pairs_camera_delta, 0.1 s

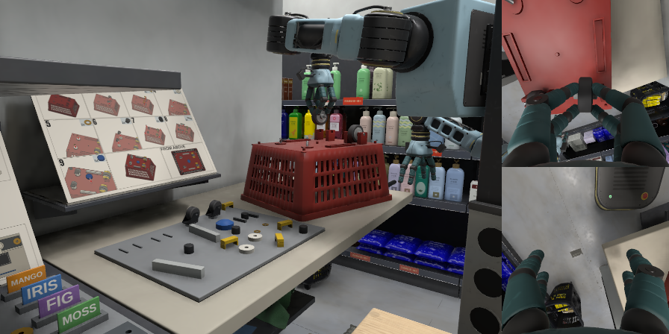R 584 39 1296, 0 99 17, -85 9 -52, 112, tips 19 -66 131, 19 66 131, -19 66 131, -19 -66 131. L 230 -186 1228, 1 99 15, -45 -13 88, 13, tips 19 14 129, 19 -15 130, -19 -15 130, -19 15 130. Base. Camera 303, 0 -99 -17

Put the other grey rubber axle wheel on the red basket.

R: position x=+0 y=+0 z=+0 rotation rx=+0.0 ry=+0.0 rz=+0.1 | L: position x=+22 y=+3 z=+28 rotation rx=+0.4 ry=-7.6 rz=-1.2 grip=-13 thumb thumb_x=+0 thumb_y=-26 thumb_z=-14 index index_x=+0 index_y=+38 index_z=-27 middle middle_x=+0 middle_y=+38 middle_z=-27 ring ring_x=+0 ring_y=-38 ring_z=-26 | base forward=+0 left=+0 turn_left=+0.0
